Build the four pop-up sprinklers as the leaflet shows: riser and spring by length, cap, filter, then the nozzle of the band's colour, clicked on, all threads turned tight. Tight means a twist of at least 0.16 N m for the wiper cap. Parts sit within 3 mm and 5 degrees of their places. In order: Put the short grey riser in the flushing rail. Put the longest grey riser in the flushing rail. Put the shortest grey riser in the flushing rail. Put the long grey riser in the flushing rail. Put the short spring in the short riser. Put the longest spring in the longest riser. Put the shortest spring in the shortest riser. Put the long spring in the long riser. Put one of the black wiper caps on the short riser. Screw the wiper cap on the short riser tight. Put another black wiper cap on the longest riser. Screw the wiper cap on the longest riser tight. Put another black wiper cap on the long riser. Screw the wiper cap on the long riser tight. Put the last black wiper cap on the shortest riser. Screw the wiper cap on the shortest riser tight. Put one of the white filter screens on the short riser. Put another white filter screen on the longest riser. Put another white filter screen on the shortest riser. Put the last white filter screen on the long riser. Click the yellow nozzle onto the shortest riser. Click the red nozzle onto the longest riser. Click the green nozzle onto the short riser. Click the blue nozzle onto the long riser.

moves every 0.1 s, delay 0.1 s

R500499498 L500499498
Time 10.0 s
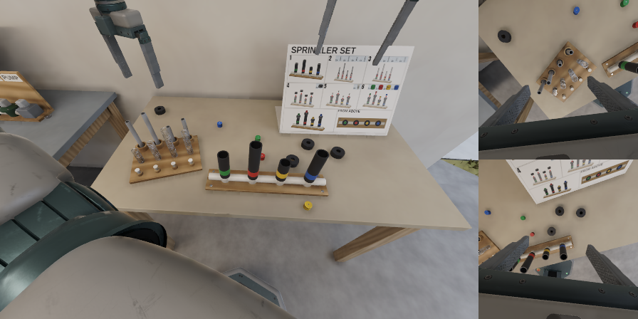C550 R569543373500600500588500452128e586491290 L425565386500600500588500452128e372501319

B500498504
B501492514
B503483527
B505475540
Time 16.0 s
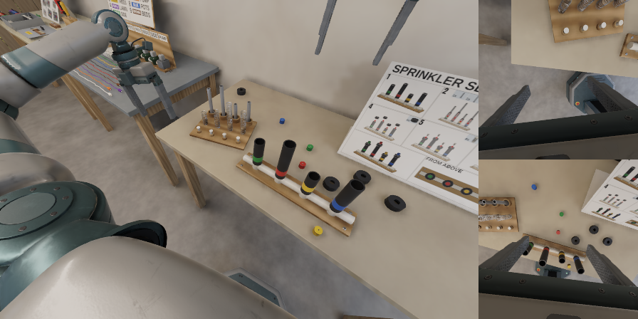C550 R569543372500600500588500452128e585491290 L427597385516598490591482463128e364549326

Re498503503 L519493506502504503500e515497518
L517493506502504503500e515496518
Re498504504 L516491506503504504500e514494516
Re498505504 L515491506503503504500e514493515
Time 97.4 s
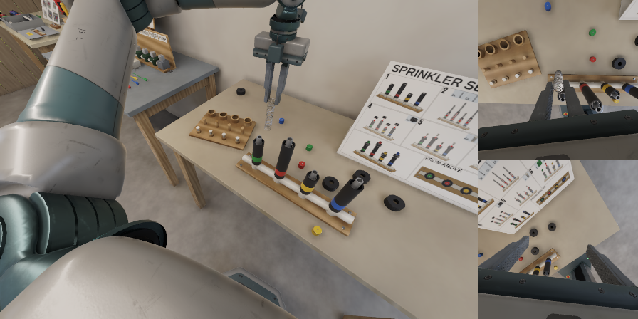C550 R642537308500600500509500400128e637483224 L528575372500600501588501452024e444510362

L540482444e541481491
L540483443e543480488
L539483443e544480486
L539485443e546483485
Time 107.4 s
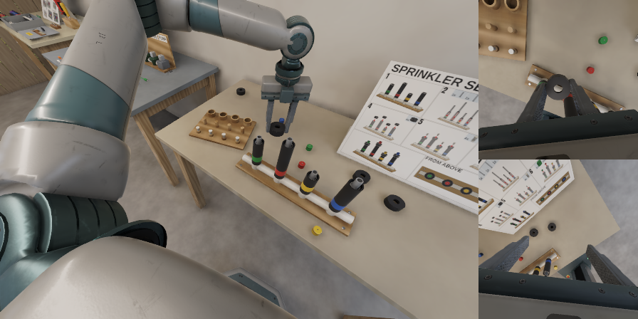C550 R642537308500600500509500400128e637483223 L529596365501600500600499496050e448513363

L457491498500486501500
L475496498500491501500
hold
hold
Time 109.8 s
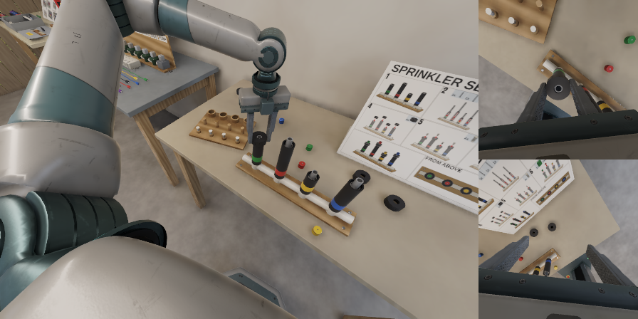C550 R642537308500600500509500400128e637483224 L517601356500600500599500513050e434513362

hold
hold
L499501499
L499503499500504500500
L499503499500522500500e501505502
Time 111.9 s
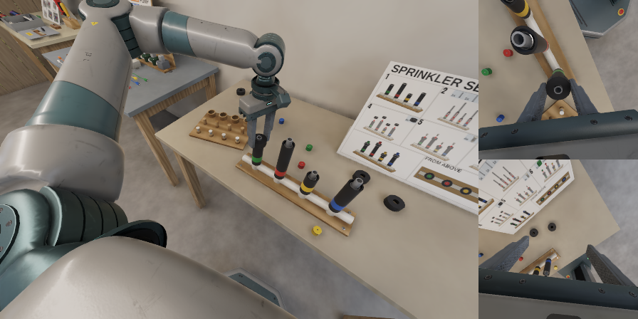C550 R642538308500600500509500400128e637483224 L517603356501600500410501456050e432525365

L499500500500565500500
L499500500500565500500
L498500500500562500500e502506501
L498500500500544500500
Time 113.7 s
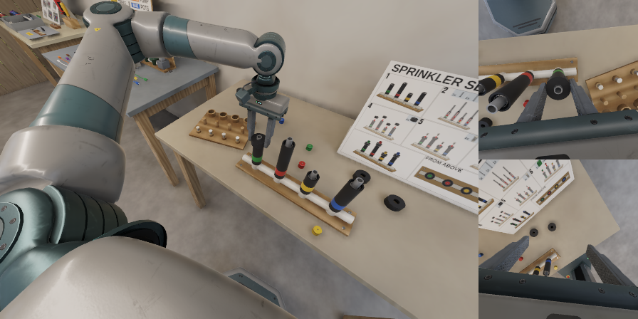C550 R642537308500600500509500400128e637483224 L517602356500600500418500558052e432528366

hold
L499499500500486500500
L499500500500464500500
L499500500500444500500e502495499
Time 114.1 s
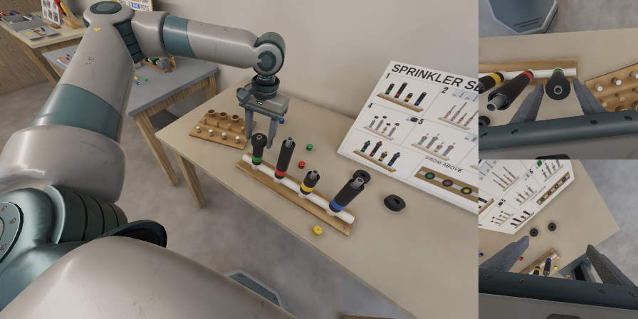C550 R642537308500600500509500400128e637483224 L517602356500600500414500551066e432528366

L499500499500435500500
L499499499500432500500
L499499499500432500500e502493499
L499499499500432500500
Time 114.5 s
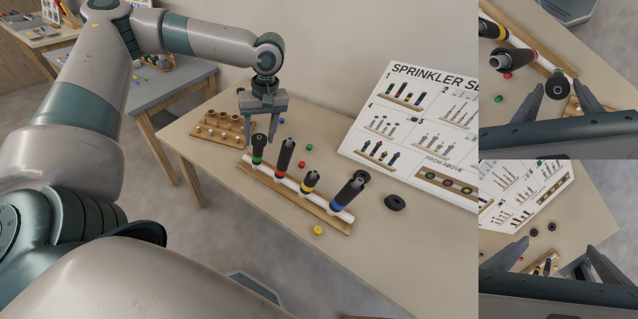C550 R642537308500600500509500400128e637483224 L517602356500600500402500478066e432526366

L499499499500432501500e503491499
L499499499500432500500
L500499500500431500500e504490498
L500499499500431500500
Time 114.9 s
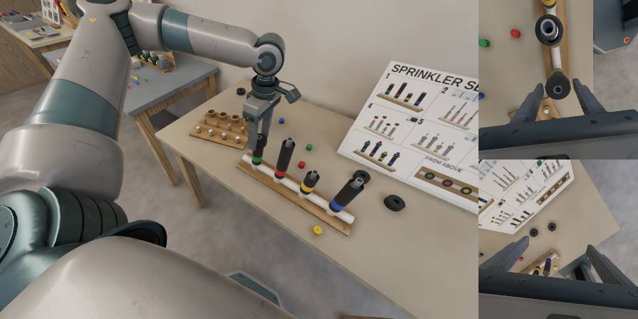C550 R642537308500600500509500400128e637483224 L517603356500600500458500409066e433523365

L500499499500432500500
L499499499500432500500e503491498
L499499499500432500500
L499499499500432500500
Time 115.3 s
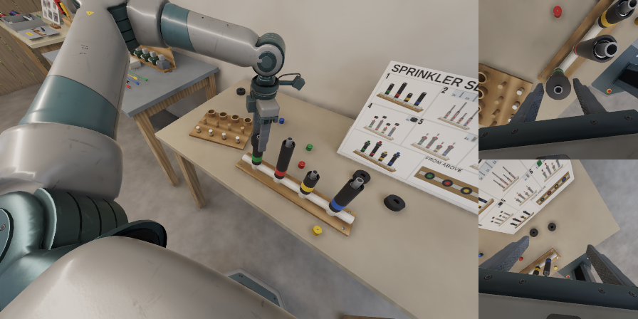C550 R642537308500600500509500400128e637483224 L517603356500600500527500404066e433520364

L499499499500432500500e504491498
L499499499500432500500
L500499499500431500500e504489497
L500499499500431500500
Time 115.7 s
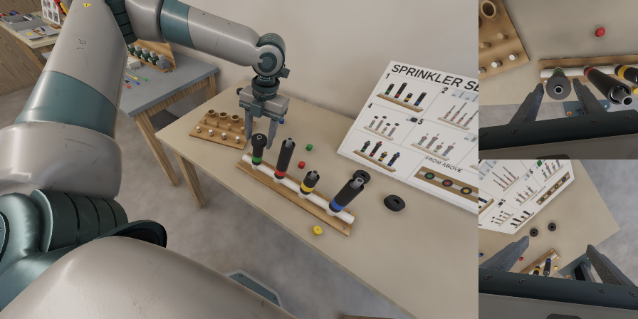C550 R642537308500600500509500400128e637483224 L517603356500600500589500454066e434517364

L500499499500431500500e504489497
L499499500500432500500
L499499500500432499500e503488496
L499500499500432499500
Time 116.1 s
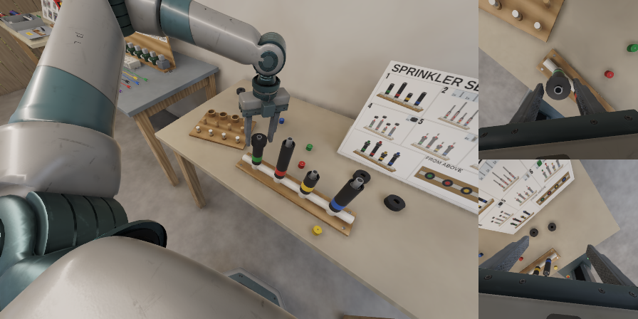C550 R642537308500600500509500400128e637483224 L517603356500600500594500533066e435513362

L499499499500432500500
L499499499500446500500
L499499500500468500500
hold
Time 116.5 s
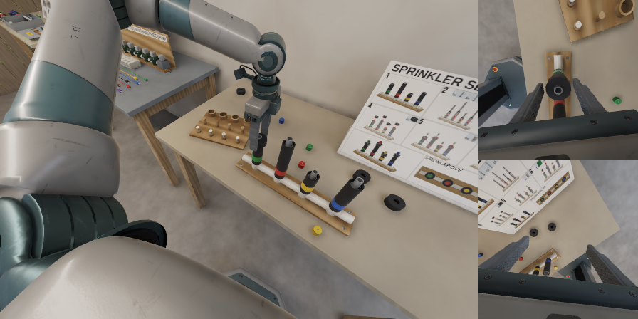C550 R642537308500600500509500400128e637483224 L517602356500600500548500588066e436509361

L499499499
hold
L500499499500500500478
L500499499
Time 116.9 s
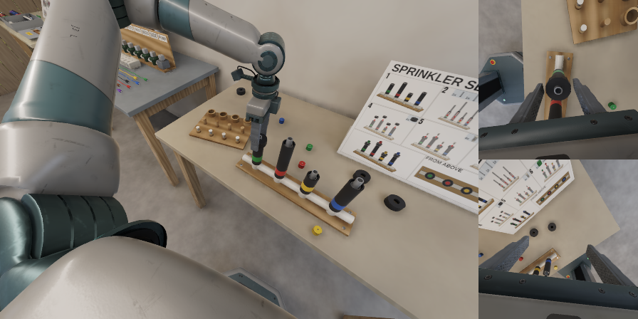C550 R642537308500600500509500400128e637483224 L517602356500600500543500590066e436508361

hold
hold
hold
L500499499500514500492e502501501
L500499499500536500500
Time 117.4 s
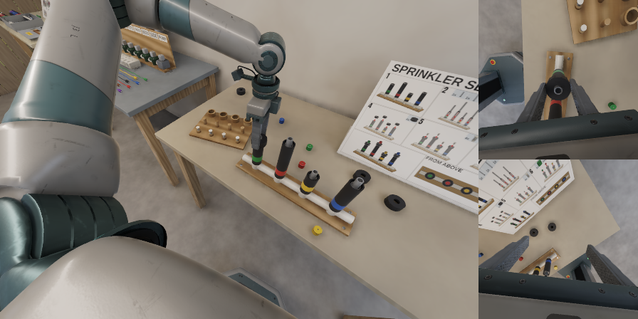C550 R642537308500600500509500400128e637483224 L517602356500600500543500590051e436508361

L500499499500555500500
L499499499500565500500e498513505
L499499499500568500500
L499499499500569500500e499511504
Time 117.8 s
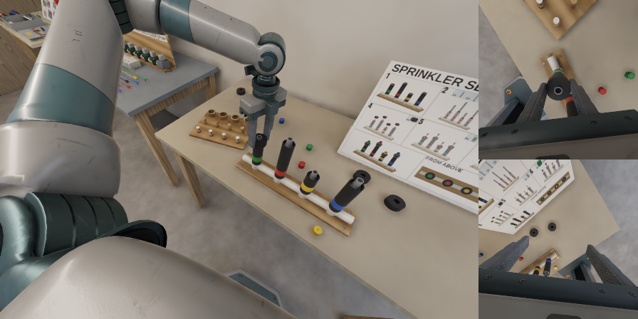C550 R642537308500600500509500400128e637483223 L517603356500600500588500548051e435511362

L499499499500568500500
L499499498500568500500
L499499498500568500500e498513504
L499499498500569500500
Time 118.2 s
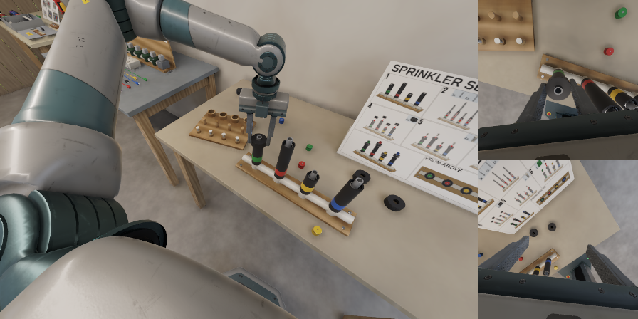C550 R642537308500600500509500400128e637483223 L517603356500600500595500469051e434515363

L499499498500569500500e499510503
L498499499500569500500
L498499499500568500500e500508502
L498499499500568500500
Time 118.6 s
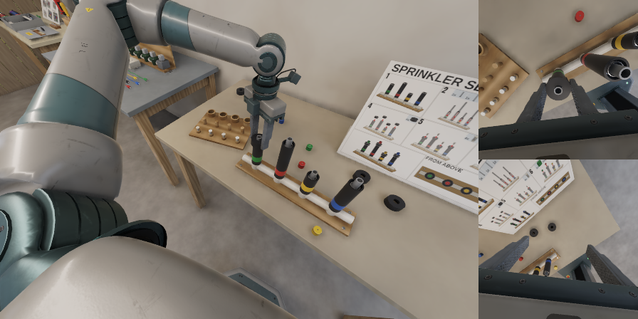C550 R642537308500600500509500400128e637483223 L517603356500600500542500409051e434519364

L498499499500568500500
L498499499500568500500e500511503
L498499499500568500500
L498499500500569500500
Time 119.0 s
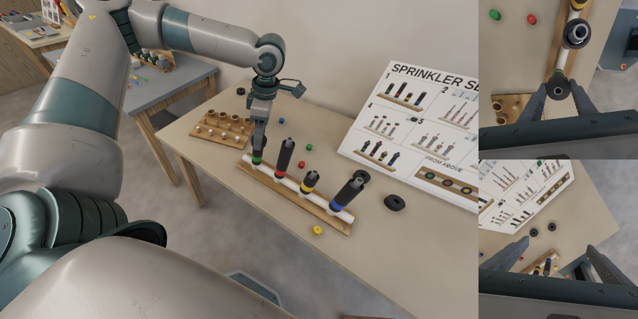C550 R642537308500600500509500400128e637483224 L517603356500600500464500407051e433522365

L498499500500569500500e501509502
L498499500500569500500
L498499500500568501500
L498499500500568501500e501508502
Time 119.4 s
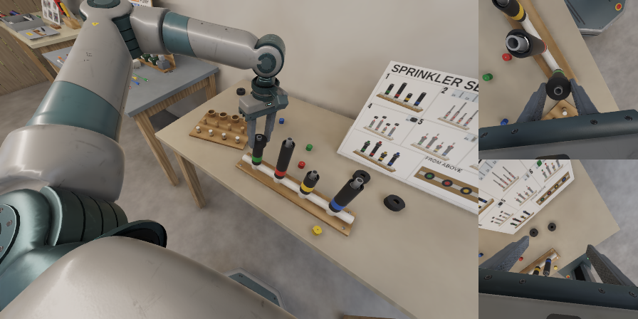C550 R642538308500600500509500400128e637483224 L517603356501600500407501463051e433525366

L498499500500568501500
L499499500500568500500e502506501
L499499500500554500500
L499499500500532500500
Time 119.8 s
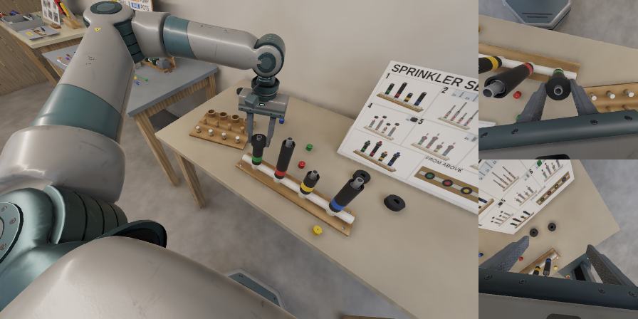C550 R642537308500600500509500400128e637483224 L517603356500600500409500541051e432528366

hold
hold
hold
L499499500501500500515
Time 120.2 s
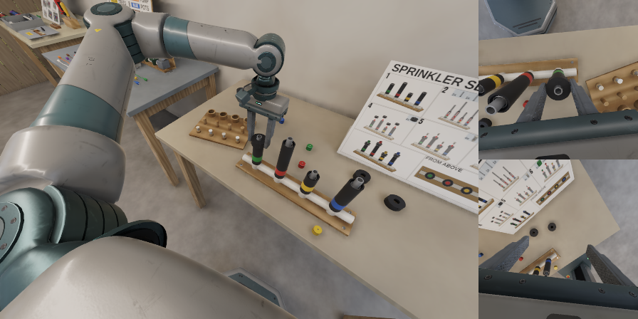C550 R642537308500600500509500400128e637483224 L517603356500600500418501557051e432528366

hold
hold
L499499499500486500500
L500499499500464500500
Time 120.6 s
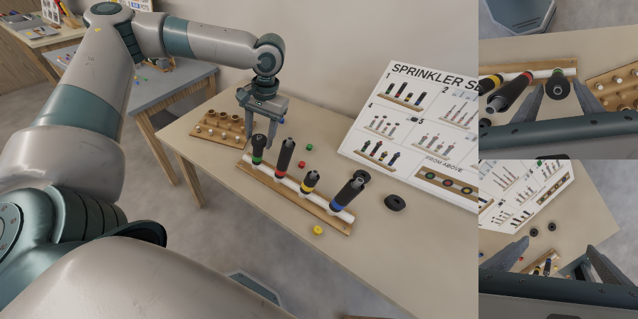C550 R642537308500600500509500400128e637483224 L517603356500600500418500557066e432528366

L500499499500445500500e502495500
L500500499500435500500
L499499499500432500500e501492499
L499500499500431500500
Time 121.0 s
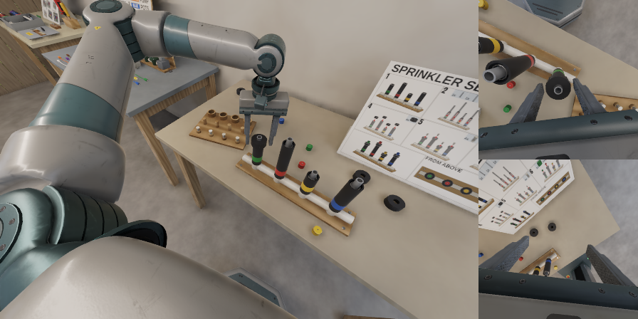C550 R642537308500600500509500400128e637483224 L517603356500600500400500498066e433527366

L499499499500432500500e503490498
L499499499500432500500
L499499499500432500500
L499499499500431500500e503491498
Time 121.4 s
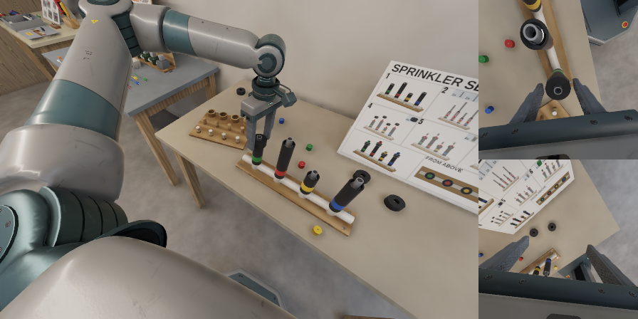C550 R642537308500600500509500400128e637483224 L517603356500600500440500420066e433523365

L499499499500432500500
L499499499500432500500
L500499499500432500500e502493499
L500499499500431500500
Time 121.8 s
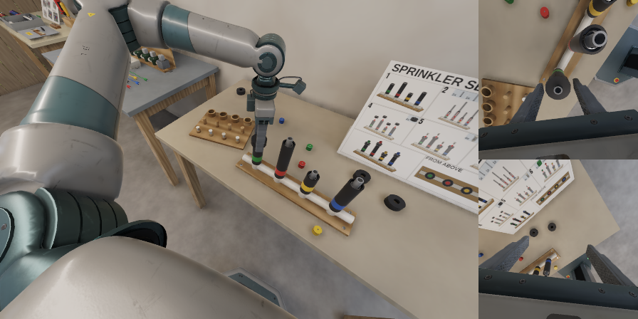C550 R642537308500600500509500400128e637483224 L517603356500600500507500400066e433521365

L500499500500431500500e503490498
L499499500500432500500
L499499499500432500500
L499499499500432500500e504489497
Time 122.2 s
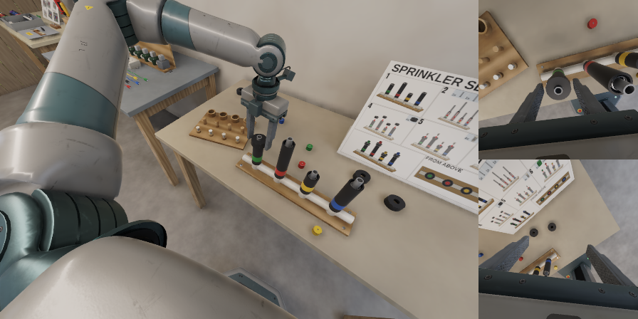C550 R642537308500600500509500400128e637483224 L517603356500600500578500437066e434518364

L499499499500432500500
L499499499500432500500
L499499499500432500500
L500499499501432500500e504489497
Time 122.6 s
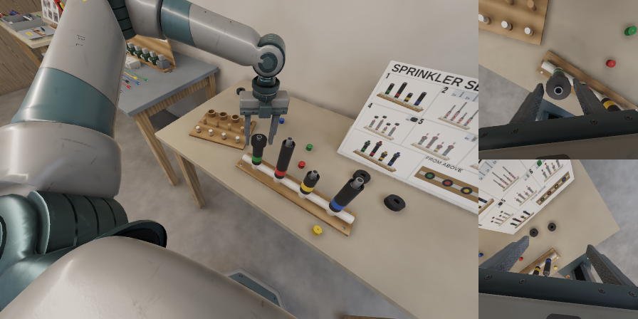C550 R642537308500600500509500400128e637483224 L517603356500600500599500513066e435514363

L500499499501431500500
L499499499500432500500e505487496
L499499499500446499500
L499499500500468499500
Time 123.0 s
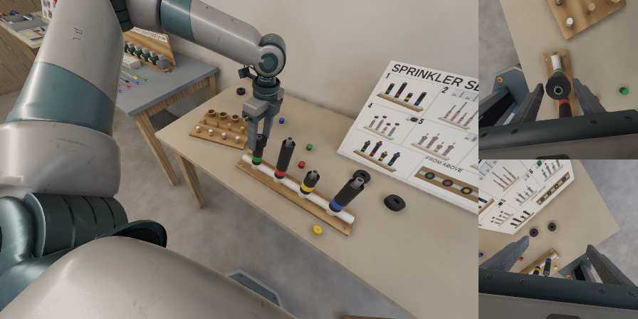C550 R642537308500600500509500400128e637483224 L517603356500600500559500581066e436510362

hold
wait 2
L499499499500500500500
hold
L499499499500500500478
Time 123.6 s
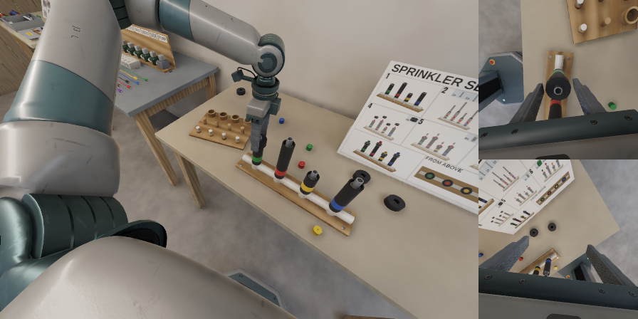C550 R642537308500600500509500400128e637483224 L517603356500600500543500590066e436509361

hold
hold
hold
L499499499500505500492
L499499499500525500500
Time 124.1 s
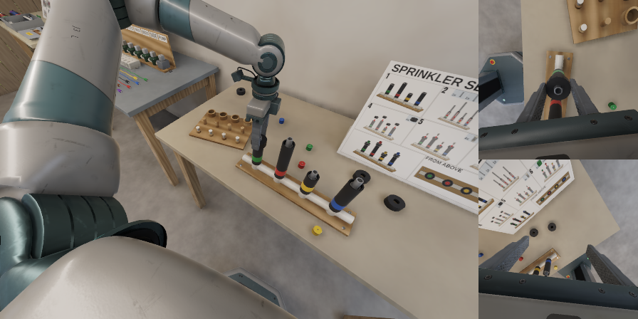C550 R642537308500600500509500400128e637483224 L517603356500600500543500590051e436509361

L499499499500546500500e500509503
L499499499500561500500
L499499499500567500500
L499499498500568500500e499513505
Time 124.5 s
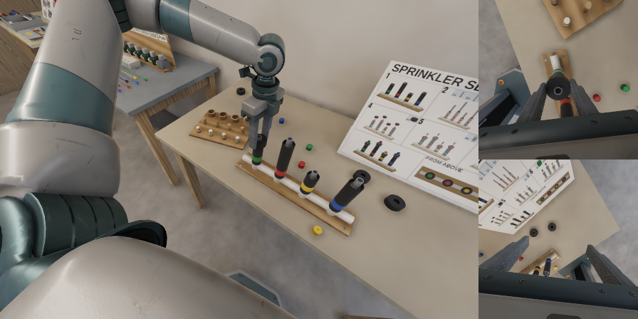C550 R642537308500600500509500400128e637483224 L517603356500600500577500564051e435511362

L499499498500568500500
L499499498500568500500
L499499498500569500500e500510503
L499499498500569500500
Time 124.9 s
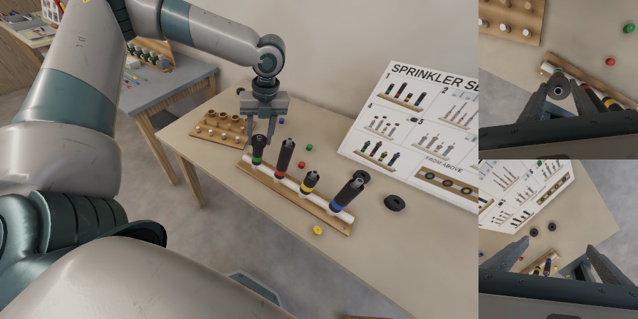C550 R642537308500600500509500400128e637483223 L517603356500600500598500479051e434516363

L499500498500568500500
L499499498500568500500e500510503
L499499498500568500500
L499500499500569500500
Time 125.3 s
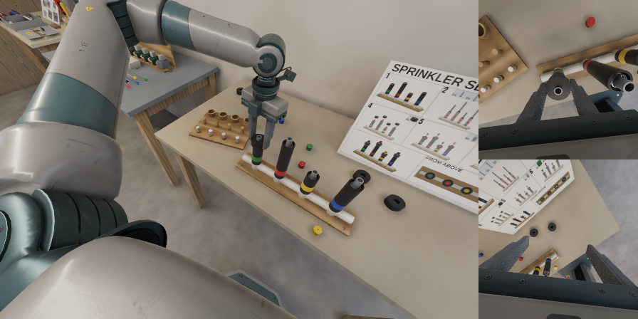C550 R642537308500600500509500400128e637483223 L517603356500600500560500420051e434519364

L499500499500569500500e500511503
L499500499500569500500
L499500499500568500500
L499500499500568500500e501508502
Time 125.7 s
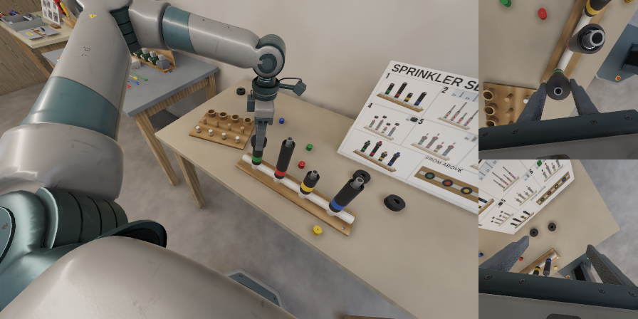C550 R642537308500600500509500400128e637483224 L517603356500600500483500401051e433522365

L499500499500568500500
L499499499500568500500
L499499499500568500500e500509502
L499499499500569500500
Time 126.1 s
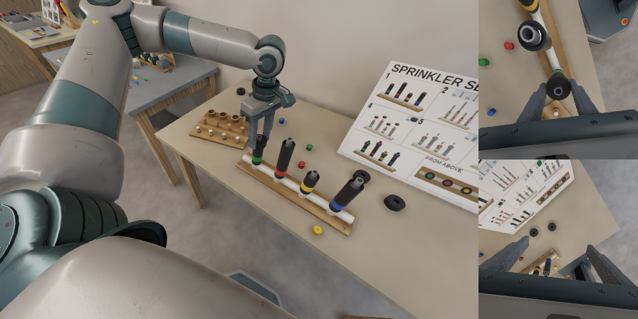C550 R642537308500600500509500400128e637483224 L517603356500600500417500444051e433525366

L499499499500569500500
L499499499500569500500e500509502
L499499499500563500500
L499499499500543500500
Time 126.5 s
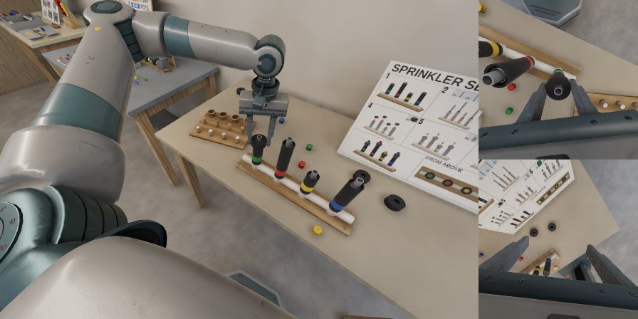C550 R642537308500600500509500400128e637483224 L517604356500600500405500532051e433528366

L499499499500522500500
hold
hold
hold
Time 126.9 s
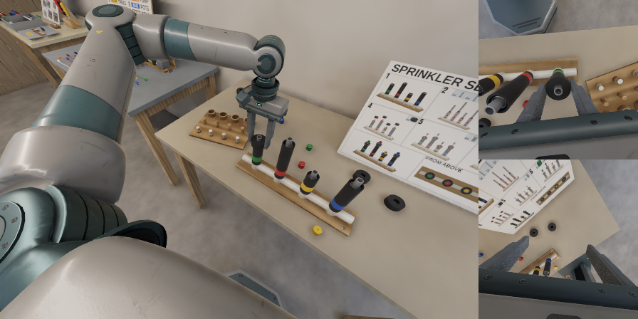C550 R642537308500600500509500400128e637483224 L517604356500600500418500557051e432529366

L499499499500500500515
hold
hold
hold
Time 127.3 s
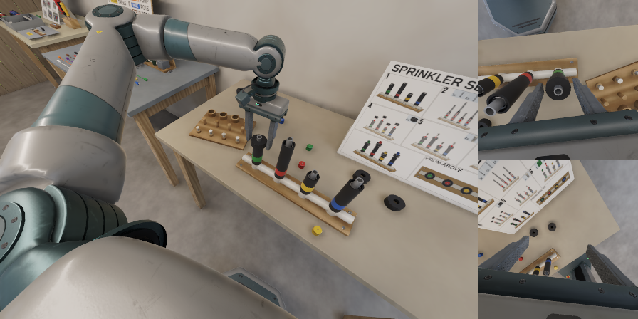C550 R642537308500600500509500400128e637483224 L517604356500600500418500558066e432529366

L500499500500495500500
L500499499500475500500e502497500
L500499499500454500500
L499499499500439500500e502493499
L499500499500433500500
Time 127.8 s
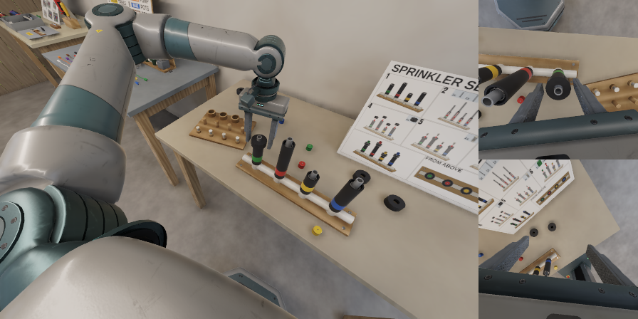C550 R642537308500600500509500400128e637483224 L517604356500600500407500537066e433528366

L499500499500432500500e504490498
L499499499500431500500
L499498499500432500500
L499499499500432500500
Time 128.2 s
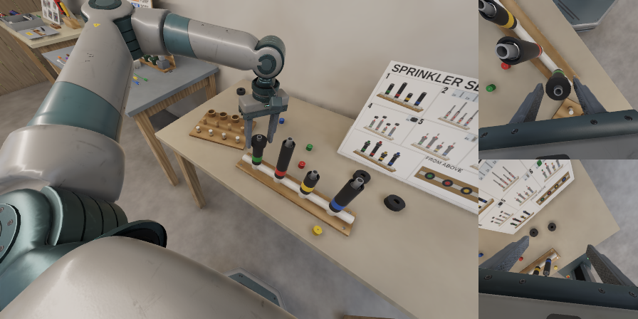C550 R642537308500600500509500400128e637483224 L517604356500600500409500459066e433525366

L499499500500432500500e503493499
L499499500500431500500
L500499500500431500500e504490498
L499500499500432500500
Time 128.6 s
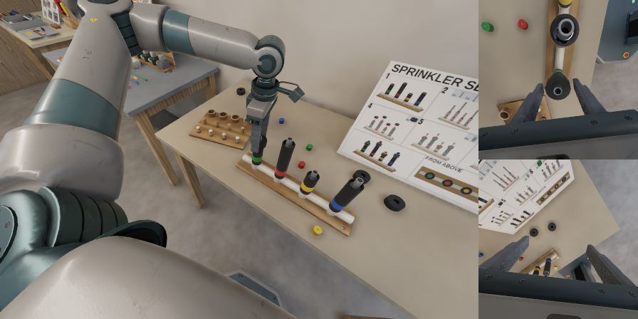C550 R642537308500600500509500400128e637483224 L517604356500600500467500405066e433523365

L500499499500432500500
L499499499500432500500e503491498
L499499499500432500500
L499499499500432500500
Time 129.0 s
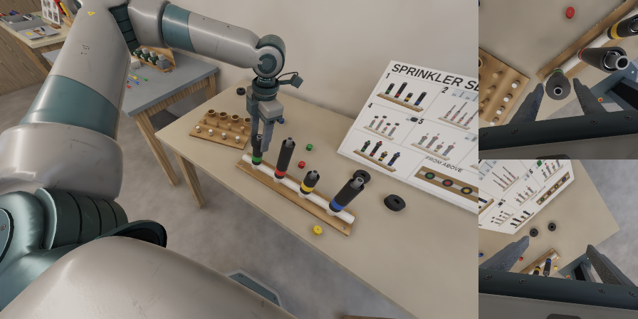C550 R642537308500600500509500400128e637483224 L517604356500600500546500411066e434520364

L500499499500432500500e504490498
L500499499500431500500
L499499499500431500500
L499499499500431499500e503490497
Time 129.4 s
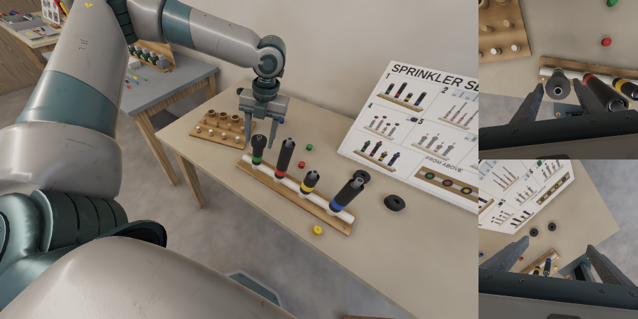C550 R642537308500600500509500400128e637483224 L517604356500600500596500473066e435516363

L499499499500432499500
L499499499500432500500
L499499499500432500500e505488496
L499499499500437500500
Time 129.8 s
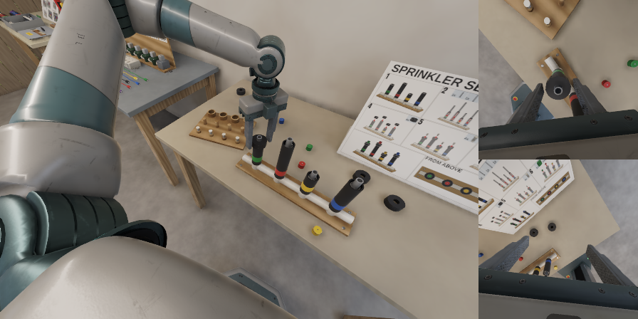C550 R642537308500600500509500400128e637483224 L517604356500600500586500551066e435513362

L500499500500457500500
L499499499500478500500
hold
hold
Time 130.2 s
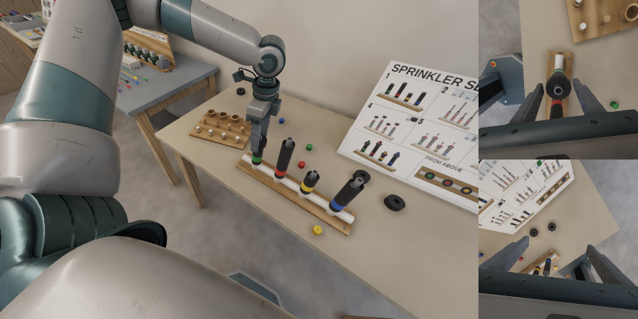C550 R642537308500600500509500400128e637483224 L517604356500600500544500590066e436509361

hold
L500499500500500500478
hold
hold
